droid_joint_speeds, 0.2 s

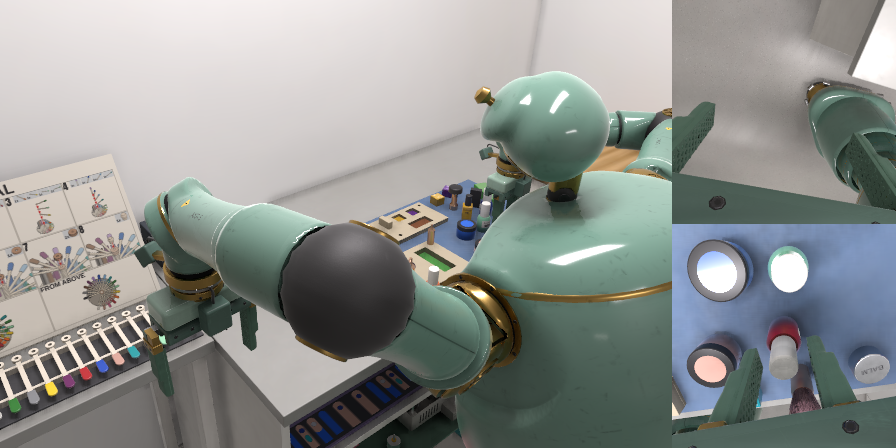R joints 131 79 -119 123 124 -102 75, 423 -369 69, 0 0 -100, 0 -100 0, 39. L joints 37 139 -24 126 156 -84 33, 328 437 217, 0 0 -100, 0 -100 0, 110. Torso joints 203. Base. Camera -184 672 745, 64 -56 -52, -66 -75 0

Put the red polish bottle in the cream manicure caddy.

[-0.07, 0.00, -0.01, -0.01, -0.09, 0.08, -0.04, 0.65, 0.00, 0.00, 0.00, 0.00, 0.00, 0.00, 0.00, 0.00, 0.000, 0.000, 0.000, 0.00]
